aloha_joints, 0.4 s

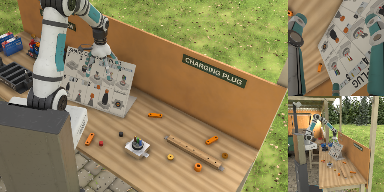R joints 7 21 111 0 48 27, 544 -59 272, 0 0 -100, 83 -56 0, 158, tips 0 -90 147, 85 -27 147, 53 72 147, -53 72 147, -86 -28 147. Torso joints 831. Base. Camera -722 -452 1207, 76 10 -65, 17 -98 5
[0.123, 0.360, 1.943, 0.000, 0.841, 0.467, 1.00, 0.000, -0.090, 0.147, 0.085, -0.027, 0.147, 0.053, 0.072, 0.147, -0.053, 0.072, 0.147, -0.086, -0.028, 0.147, 0.831, 0.000, 0.000, 0.000]

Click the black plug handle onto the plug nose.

[0.123, 0.361, 1.942, 0.000, 0.841, 0.467, 1.00, 0.000, -0.090, 0.147, 0.086, -0.027, 0.147, 0.053, 0.073, 0.147, -0.053, 0.072, 0.147, -0.086, -0.028, 0.147, 0.831, 0.003, 0.002, 0.002]
